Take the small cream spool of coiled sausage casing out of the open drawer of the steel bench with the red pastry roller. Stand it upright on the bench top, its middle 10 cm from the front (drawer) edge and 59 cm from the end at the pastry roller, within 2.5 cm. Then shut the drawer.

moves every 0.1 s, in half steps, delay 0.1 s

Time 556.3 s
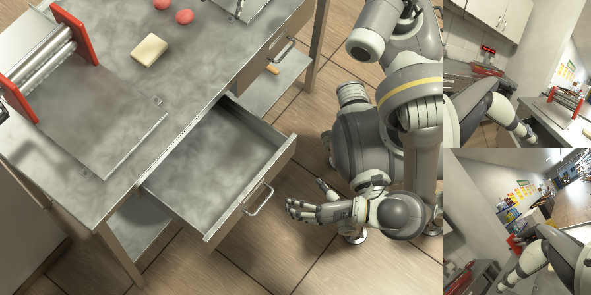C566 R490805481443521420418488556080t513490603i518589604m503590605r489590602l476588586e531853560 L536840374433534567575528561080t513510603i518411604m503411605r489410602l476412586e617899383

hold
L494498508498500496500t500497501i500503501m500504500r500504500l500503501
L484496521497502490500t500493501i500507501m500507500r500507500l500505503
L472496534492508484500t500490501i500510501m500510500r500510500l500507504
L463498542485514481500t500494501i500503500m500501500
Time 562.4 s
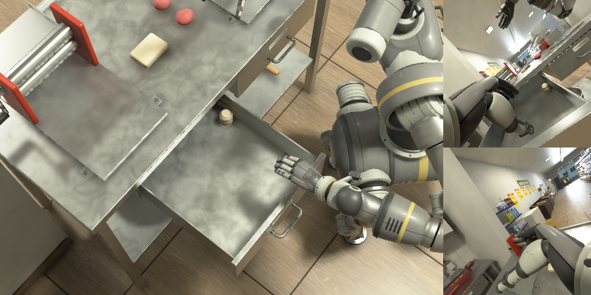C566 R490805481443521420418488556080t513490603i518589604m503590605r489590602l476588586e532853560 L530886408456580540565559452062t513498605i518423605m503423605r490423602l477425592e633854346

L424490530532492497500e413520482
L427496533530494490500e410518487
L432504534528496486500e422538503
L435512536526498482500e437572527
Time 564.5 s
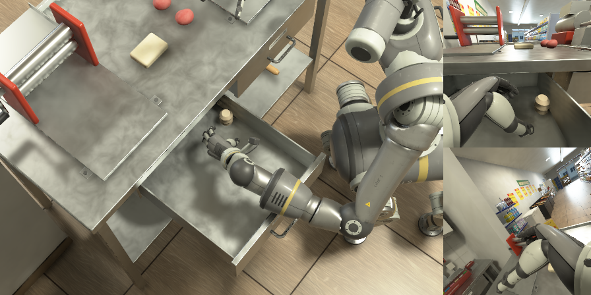C566 R490805481443521420418488556080t513490603i518589604m503590605r489590602l476588586e532853560 L489906443518574565591513460062t513498605i518423605m503423605r490423602l477425592e571882370

Le488470473
Le483456467
Le480450467
Le479450471
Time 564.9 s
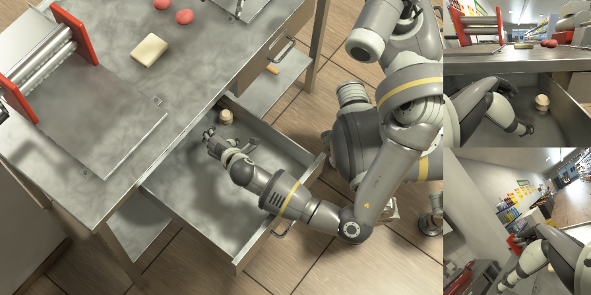C566 R490805481443521420418488556080t513490603i518589604m503590605r489590602l476588586e531853560 L489906444518574565590514460062t513498605i518423605m503423605r490423602l477425592e569877365

Le479452474
Le479452479
Le479454481
Le478454486
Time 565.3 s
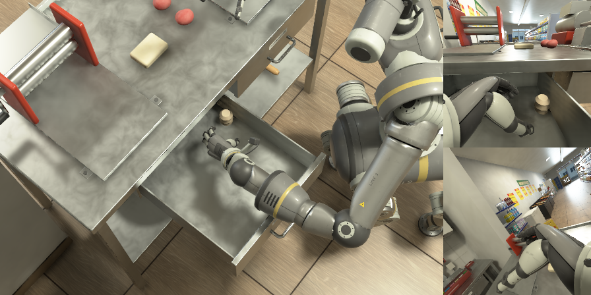C566 R490805481443521420418488556080t513490603i518589604m503590605r489590602l476588586e531853560 L489906443518574565591514460062t513498605i518423605m503423605r490423602l477425592e564864359

Le478456489
Le479458491
Le482462494
hold
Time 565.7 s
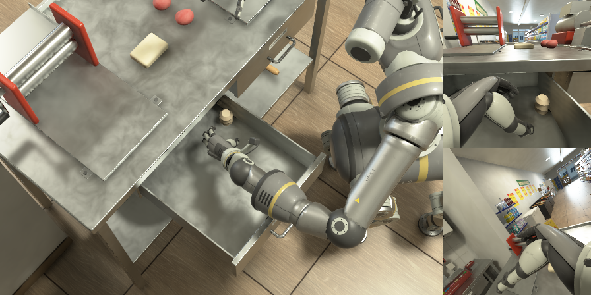C566 R490805481443521420418488556080t513490603i518589604m503590605r489590602l476588586e531853560 L489906443518574565591514460062t513498605i518423605m503423605r490423602l477425592e559855357

hold
hold
hold
L500500500
L499502502
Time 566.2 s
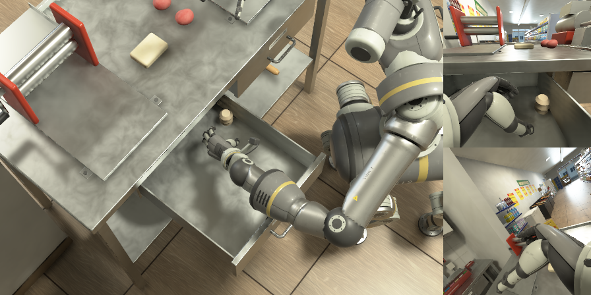C566 R490805481443521420418488556080t513490603i518589604m503590605r489590602l476588586e531853560 L489906443518574565591514460062t513498605i518423605m503423605r490423602l477425592e559855357

L495512516499502502500
L493522532496504502500
L491530548493506502500e463506535
L490534556493508502500e459506541
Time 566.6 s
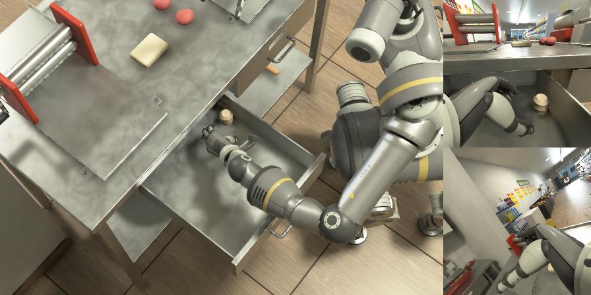C566 R490805481443521420418488556080t513490603i518589604m503590605r489590602l476588586e532853560 L488910449519576563589514457062t513498605i518423605m503423605r490423602l477425592e555856362

L494534561493506502500
L498532559496504502500
L501522548
L505516536
